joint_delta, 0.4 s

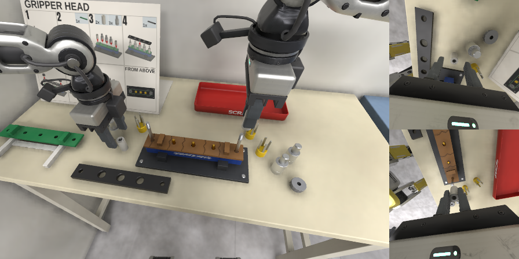R joints 102 36 -85 117 -76 96 1, 354 -98 1016, 0 0 -100, 99 -14 0, 19. L joints 109 50 -115 117 -84 75 -35, 392 198 913, 0 0 -100, 99 -14 0, 49. Torso joints 380. Base. Head 1 49. Camera 118 2 1250, 65 1 -76, 1 -100 0

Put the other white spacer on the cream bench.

R453605454480429468366481 L554588509479538566391515 B500500500
